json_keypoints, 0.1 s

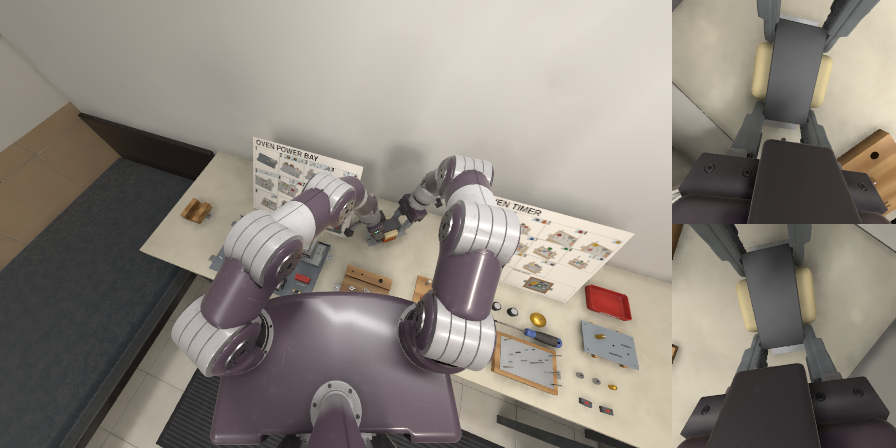R 500 -248 71, -10 30 -95, 94 34 0, 46. L 468 -157 71, 10 -29 -95, -94 -34 0, 46. Base. Camera 40 -6 906, 48 0 -88, -1 -100 0
{"right": {"points": [512.4, -284.0, 184.7, 469.1, -259.5, 70.6, 531.2, -237.2, 70.9]}, "left": {"points": [455.2, -122.7, 185.2, 436.7, -168.3, 70.8, 498.8, -146.2, 71.0]}, "base": [0.0, 0.0, 0.000]}

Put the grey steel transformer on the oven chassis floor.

{"right": {"points": [512.0, -284.7, 215.0, 474.4, -258.3, 100.7, 526.9, -239.3, 101.4]}, "left": {"points": [454.5, -121.6, 214.6, 441.2, -165.9, 100.5, 493.6, -147.1, 100.6]}, "base": [0.2, -0.1, 0.000]}
